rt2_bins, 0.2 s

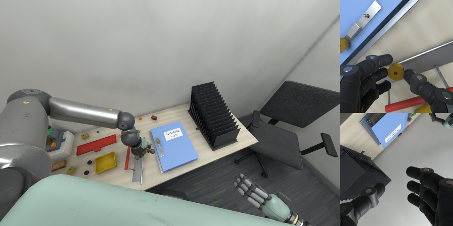R 273 -276 240, 68 69 -26, -41 65 64, 32, tips 0 -26 145, 23 23 147, 0 24 147, -23 24 146. L 355 213 124, 11 -3 -99, -95 28 -11, 22, tips 0 19 145, 23 -15 146, 0 -20 147, -23 -14 146. Base. Head 10 50. Camera 129 12 797, 63 11 -77, 17 -98 0

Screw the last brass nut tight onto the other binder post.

0 128 128 128 128 128 128 190 128 128 128 128 128 128 128 128 128 128 128 128 148 105 122 128 127 137 243 128 128 128 128 128 128 128 128 128 128 128 128 128 128 128 128 128
